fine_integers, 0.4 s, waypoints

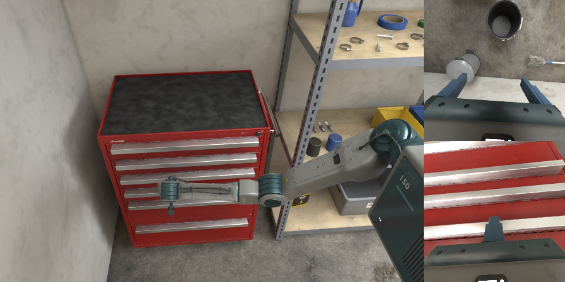R 711 -537 731, 0 -71 -71, 100 0 0, 0. L 725 239 871, 0 0 -100, 0 100 0, 110. Camera 615 338 1779, -5 -74 -68, -100 8 0
71053,-53727,73069,17620,17613,-7267,0,72454,23862,87064,3,-31391,-20,11000

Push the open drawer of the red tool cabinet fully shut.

70923,-44829,79125,17619,17631,-7241,7958,72393,24054,87060,13,-31407,-2,11000
